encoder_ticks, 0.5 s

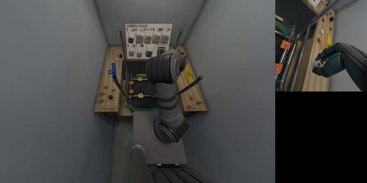R joints -40 34 -64 116 23 26 -5, 449 -158 257, -29 -13 -95, 83 -52 -18, 15, tips 13 23 104, 21 50 106, 6 51 104. Torso joints 509. Base. Head 0 62. Camera 4 159 842, 47 0 -88, 0 -100 0
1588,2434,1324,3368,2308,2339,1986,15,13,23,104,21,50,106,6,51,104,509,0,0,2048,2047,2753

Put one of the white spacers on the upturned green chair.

1208,2656,1252,3546,2434,2328,2357,0,14,33,102,19,43,104,6,47,103,509,0,0,2048,2047,2753
